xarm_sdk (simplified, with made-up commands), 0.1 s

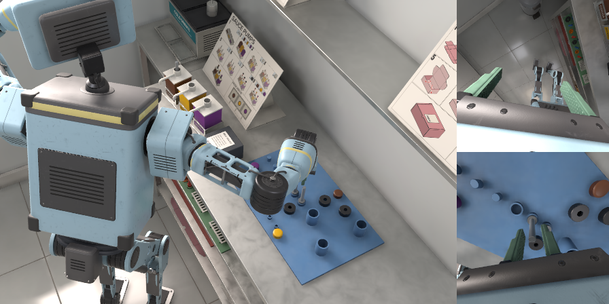R 224 -635 92, -1 0 -100, -2 -100 0, 31. L 358 243 407, 0 0 -100, 0 -100 0, 110. Base. Camera -948 -633 1578, 64 14 -76, 22 -97 1
right.set_servo_cartesian([223.9, -634.7, 91.7, 179.8, 0.7, -1.1])
right.set_gripper_position(239)
left.set_servo_cartesian([357.8, 243.4, 406.5, -180.0, 0.0, 0.0])
left.set_gripper_position(850)
base.move(0.0, 0.0, 0.0)

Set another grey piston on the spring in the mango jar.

right.set_servo_cartesian([224.4, -634.8, 91.3, 179.7, 0.5, -1.1])
left.set_servo_cartesian([357.4, 243.4, 407.9, -180.0, -0.1, 0.0])
base.move(-0.1, -0.1, 0.0)
